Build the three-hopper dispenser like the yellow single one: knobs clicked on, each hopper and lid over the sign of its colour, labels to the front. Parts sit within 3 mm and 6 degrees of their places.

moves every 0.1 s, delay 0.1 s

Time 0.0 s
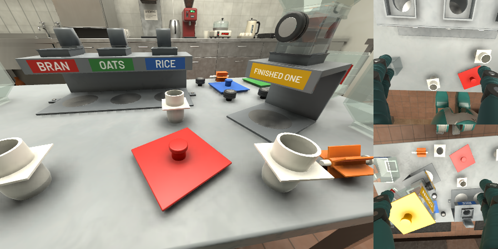C532 R532443291500600501401500487126t500425646i512574647m488574647e602411280 L443479322500600499599500512126t500575645i512426647m488426647e387431274 E493533

hold
R500497500e499501504 L500497500
R500491499e498502509 L500490500e500501502
R500484499501500500500e496498512 L500483500501500500500e500500503
R500478499e495492511 L500477499e501494502
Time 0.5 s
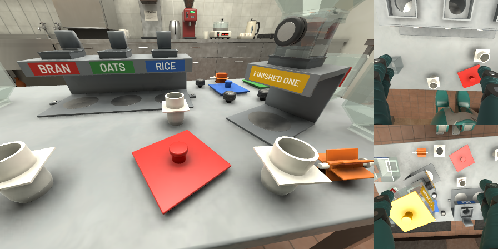C532 R532442290500600501401500487126t500425646i512574647m488574647e602413281 L443478322500600500599500512126t500575645i512426647m488426647e387433274 E493533

R500472498501500500500e494487508 L500470499501500500500e503486500
R501474498e495486505 L500473499e504484499
R501477499e497484502 L500477499e504482498
R500478499501500500500e498482499 L501477500501500500500e504480496
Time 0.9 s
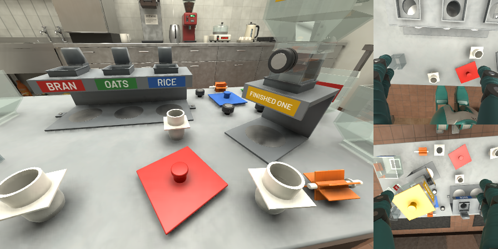C532 R533441288500600502401500487126t500425646i512574647m488574647e600419284 L443476320500600501599500512126t500575645i512426647m488426647e389439273 E493533

R500479499e498481496 L500478500e504479494
R500480499e498483496 L500480499e505480494
R500480499e498483495 L500480499e506481494
R500481500e498483493 L500480500e507480492
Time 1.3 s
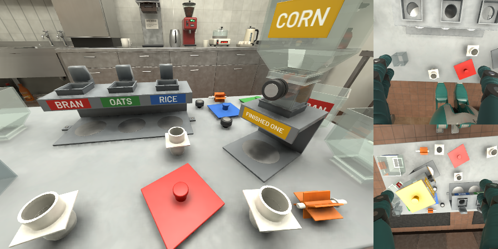C532 R533443286499600503401500487126t500425646i512574647m488574647e599423281 L443478319500600502599500512126t500575645i512426647m488426647e391442269 E493533

R500482501e498484492 L500483500e509481491
R500485502499500500500e498484489 L500486501e511482490
R500492504e500486486 L500495502498500500500e512487491
R500501505498500499500e500495493 L500505502e509499497
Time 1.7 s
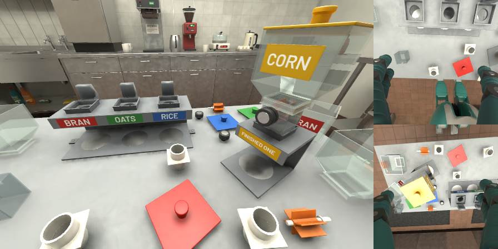C532 R533449285499600503401500487126t500425646i512574647m488574647e598428276 L443484318500600502599500512126t500575645i512426647m488426647e395446264 E493533

R499504504 L500507502498500500500
R499503503499500500500 L499504502
hold
hold
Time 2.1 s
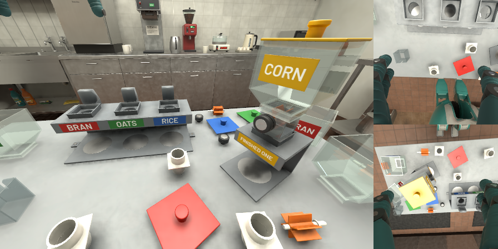C532 R533453287500600500401500487126t500425646i512574647m488574647e598430275 L443489319500600498599500512126t500575645i512426647m488426647e397449263 E493533

hold
E508489
E520471
E530458
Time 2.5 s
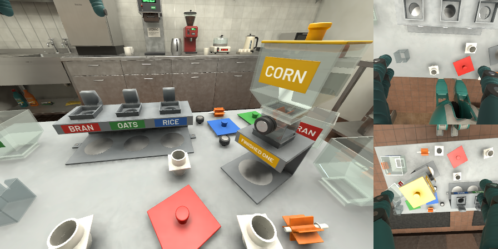C531 R534453286500600500401500489126t500425646i512574647m488574647e599430273 L445489319500600499599500511126t500575645i512426647m488426647e398449265 E494532

E527462
hold
hold
hold
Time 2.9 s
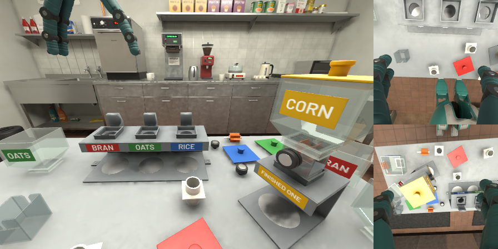C522 R540456281500600501400500499126t500425646i512574647m488574647e603434262 L455492324500600499600500500126t500575645i512426647m488426647e402453275 E500523

hold
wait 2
L502501499t500499500i500501500m500501500
L510507493t500491500i500509500m500509500e500495499
L520516486t500488500i500512500m500512500e501496500
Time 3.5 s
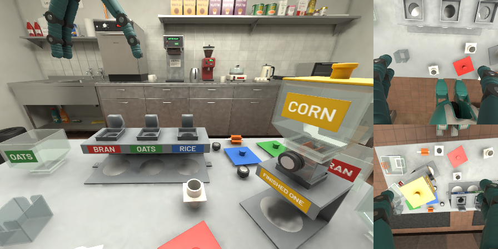C522 R540456281500600501400500499126t500425646i512574647m488574647e603434261 L456493323500600499600500500126t500574646i512427647m488427647e403453275 E500523

L530524479501501500500t500489500i500511500m500511500
L538530474t500492500i500511500m500511500
L542532472500501500500t500494500i500511500m500511500
L543533471t500494500i500511500m500511500
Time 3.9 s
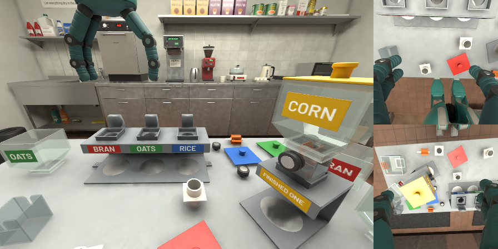C522 R540456281500600501400500500126t500425646i512574647m488574647e603434261 L470504314500600500600500499100t500560646i512443647m488443647e405454277 E500523

L543533470500501500500t500494500i500511500m500511500
L543532470t500493500i500511500m500511500
L543532471500501499500t500492500i500511500m500511500
L543532471500501499500t500492500i500510500m500510500
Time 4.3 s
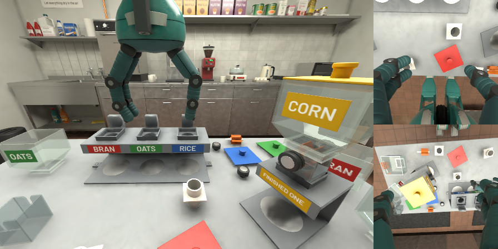C522 R540456281500600501400500500126t500425646i512574647m488574647e603434261 L489519300499600500600501497079t500552646i512456647m488456647e415461282 E500523

L543532470500501500500t500491500i500505500m500505500
L544532470500501500500t500491500i500504500m500504500
L544531470t500491500
L543531470501501499500t500498499i500505499m500505499
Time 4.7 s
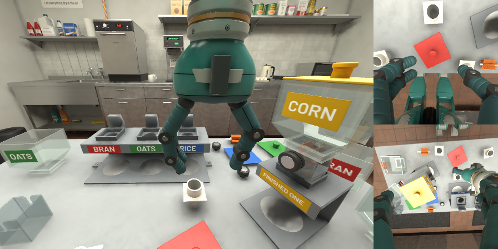C522 R540456281500600501400500499126t500425646i512574647m488574647e603434261 L508533287499600500600501496061t500542646i512463647m488463647e432469286 E500523

L542532471t500484497i500515497m500515497
L540532472500501500500t500495499i500503499m500503499
L536529476500501500500t500500501i500496501m500496501
L530526479t500505501
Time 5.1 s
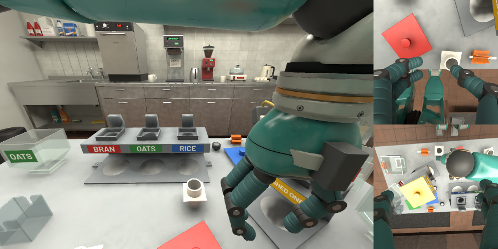C522 R540456281500600501400500499126t500425646i512574647m488574647e603434261 L526547274499600500600501494043t500532645i512471645m488471645e451477285 E500523

L522521485500501499500
R500500500 L515516490
L507509495
hold
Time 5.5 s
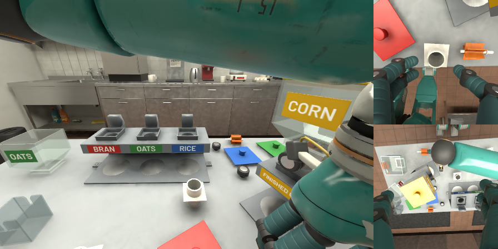C522 R540456281500600501400500499126t500425646i512574647m488574647e603434261 L535556268499600500600501493053t500536645i512466647m488466647e463483282 E500523

hold
hold
hold
R510508505t500508500i500492500m500492500e510499491 L499512499501501500500
R522516511500501500500t500512500i500488500m500488500e520498481 L499524498501501501500t500497500i500503500m500503500
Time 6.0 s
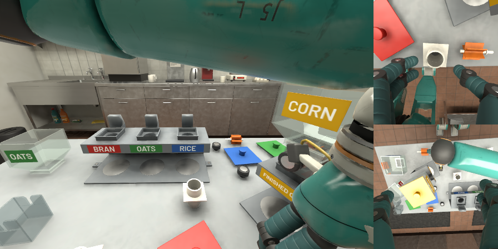C522 R540456281500600501400500499126t500425646i512574647m488574647e603434261 L535556268500600500600500493053t500536645i512466647m488466647e463484281 E500523

R533523517t500511500i500489500m500489500e525498474 L500525499t500495499i500504499m500504499
R540528520t500508499i500490499m500490499e526502473 L500518500t500497500i500503500m500503500
R543531523t500507500i500489500m500489500e525511478 L499513500t500490500i500510500m500510500
R544532524t500506500i500489500m500489500e521516484 L500509500t500489500i500512500m500512500
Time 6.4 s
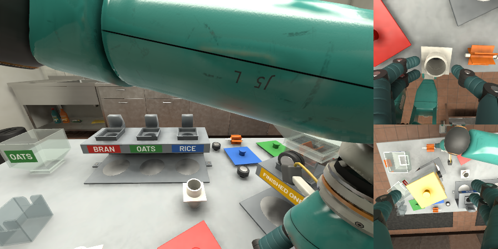C522 R553466288500600501400500500104t500438646i512560647m488560647e613434251 L535565268499600501600501493047t500532645i512469646m488469646e464489280 E500523

R545530524t500506500i500489500m500489500 L500504501t500489500i500511500m500511500
R546529524500501500500t500507500i500496500m500496500 Lt500496499i500502499m500503499
R546530524t500508500i500496500m500496500 Lt500490496i500504498m500507497
R545531525t500503500i500499500m500499500 Lt500484494i500509497m500511496
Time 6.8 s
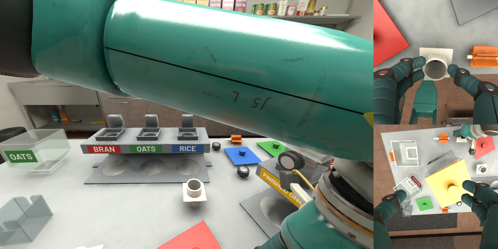C522 R573479299499600500400499501084t500446646i512547647m488547647e622441245 L535567268499600501600501493033t500526646i512477647m488475647e464490280 E500523

R543532525i500495500m500495500 L500496500i500509497
R542533523t500500499i500498500m500498500 L500490500t500484495i500511497m500514496
R541536522501501499500t500502500i500500499m500500499 L500481500
R538540521t500508500i500495500m500495500e503512501 L498474502
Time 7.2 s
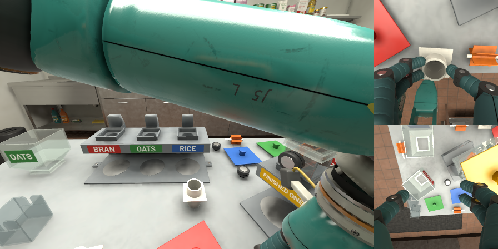C522 R592494310499600500400499501078t500450646i512544647m488544647e625448243 L535565268499600501600501493031t500525645i512477646m488475646e464489280 E500523

R535544520t500504500i500501500m500501500e501513505 L489469512
R533545520i500501500m500501500e499516508 L479467525500499500500
R530545520501501500500t500499500 L472467534500498500500
R528544518 L469467538499498500500
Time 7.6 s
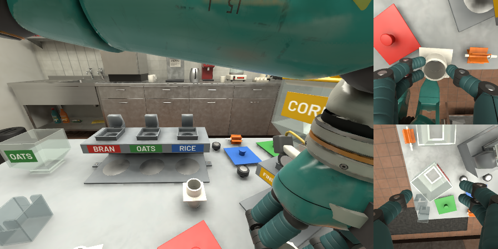C522 R608512319500600500400500502072t500455646i512544647m488544647e625454246 L530553273499600501600501493031t500524645i512477646m488475646e457481283 E500523

R525542516 L467469539499498500500
R521534514 L466468541
R516526510 L467468540500499500500
R511519507 L467468539500498500500
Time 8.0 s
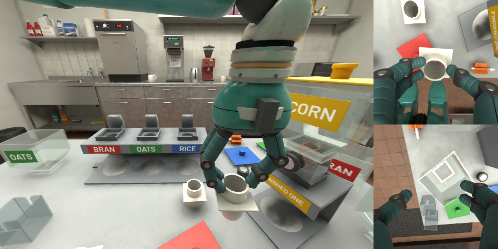C522 R619530327499600501400499503074t500454646i512545646m488545646e623463251 L516539291500600501600500496031t500524645i512477646m488475646e442472286 E500523

R506509504 L468467539500498500500
L469468538500498500500
R500500500 L472472533
L477476527500499500500
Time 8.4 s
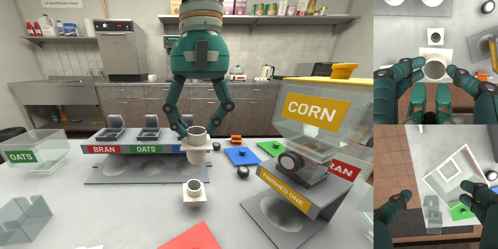C522 R623536329499600501400499503074t500454646i512545646m488545646e622466253 L502524308500600501600500499031t500524645i512477646m488475646e430465285 E500523

R500500500 L483481521
L487486516500499500500
L493493508
hold
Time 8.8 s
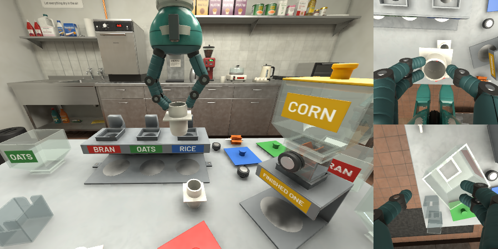C522 R623536329499600501400499503074t500454646i512545646m488545646e622467253 L494516318501600500600499500031t500524645i512477646m488475646e426461284 E500523

hold
B501500500
B509498500
B523495500
B537491501
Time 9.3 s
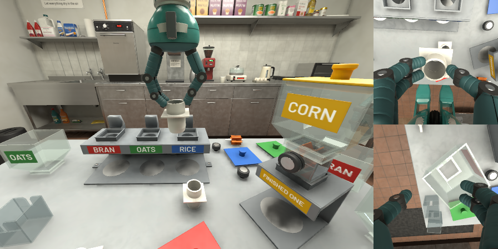C522 R623535329500600501400500503074t500454646i512545646m488545646e622467254 L493515318500600501600499500031t500524645i512477646m488475646e426461285 E500523

B548489501
B552488501
L500499501 B550488501
B541490501
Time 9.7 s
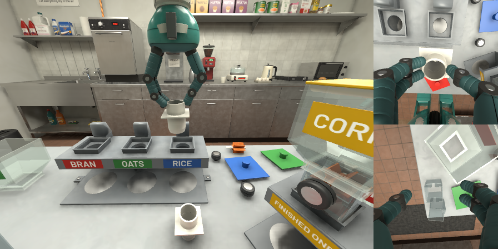C522 R623536328499600501400499503074t500454646i512545646m488545646e622466253 L493516318500600500600500500031t500524645i512477646m488475646e426460284 E500523

B527494500
B512498500
hold
hold
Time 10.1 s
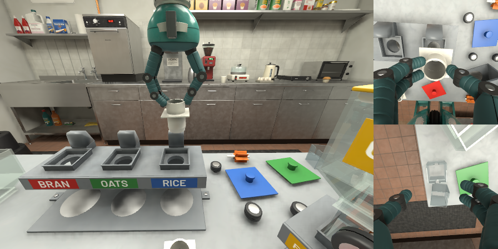C522 R623536328499600501400499503074t500454646i512545646m488545646e622466252 L493515318500600500600500500031t500524645i512477646m488475646e426460283 E500523

hold
hold
hold
hold
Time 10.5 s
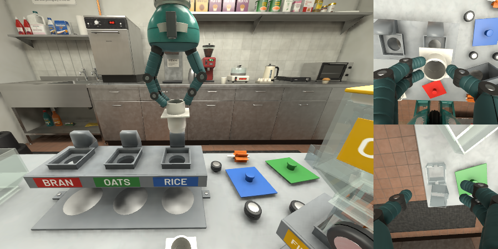C522 R623536329499600501400499503074t500454646i512545646m488545646e622467253 L493515318500600500600500500031t500524645i512477646m488475646e426460284 E500523

hold
hold
hold
R500513501 L486504499
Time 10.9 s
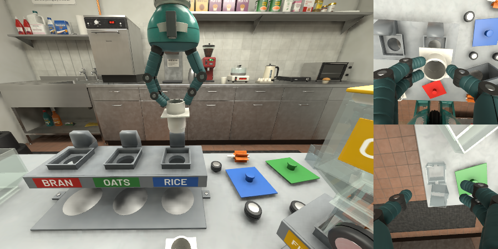C522 R623535329499600501400499503074t500454646i512545646m488545646e622466253 L493515318500600500600500500031t500524645i512477646m488475646e426460284 E500523

R500527502 L471509497
R500536503 L458516497
R500537504 L451521498
R500533502 L453521500
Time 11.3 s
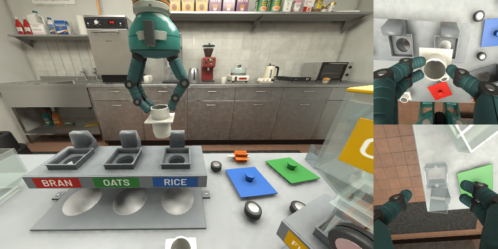C522 R623545329499600501400499503074t500454646i512545646m488545646e621472255 L482519317500600501600500500031t500524645i512477646m488475646e416462282 E500523

R500524501 L460518502
R500513501 L469513504
L477509505
L488504504
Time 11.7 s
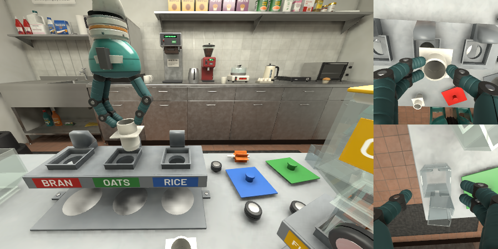C522 R623556330499600501400499503074t500454646i512545646m488545646e619478257 L464527318501600500600499500031t500524645i512477646m488475646e402466276 E500523

R500500500499500500500
hold
L500500500
L500500500500499500500
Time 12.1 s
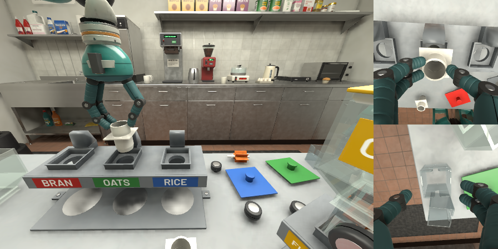C522 R622556330499600500400499503074t500454646i512545646m488545646e618478258 L461528319501600500600499500031t500524645i512477646m488475646e400467276 E500523

hold
hold
R500501499
hold
